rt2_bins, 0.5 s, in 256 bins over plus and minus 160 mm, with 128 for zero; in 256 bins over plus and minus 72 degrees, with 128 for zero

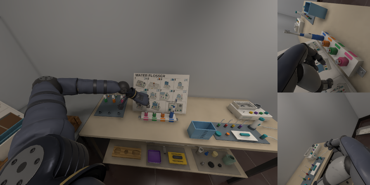R 338 -471 290, 71 67 -21, 69 -72 3, 96, tips 15 -12 123, 21 106 124, 4 106 125, -13 107 122, -28 104 102. L 526 297 108, 46 15 -88, -28 96 2, 22, tips 15 -21 125, 15 -74 125, 6 -43 74, -10 -40 66, -22 -39 60. Base. Head 36 36. Camera 121 50 567, 66 47 -59, 58 -81 0

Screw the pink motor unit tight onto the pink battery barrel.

0 128 128 128 128 128 128 0 128 128 128 128 128 128 128 128 128 128 128 128 128 128 128 134 213 157 120 151 127 195 128 128 128 128 128 128 128 128 128 128 128 128 128 128 128 128 128 128 128 128
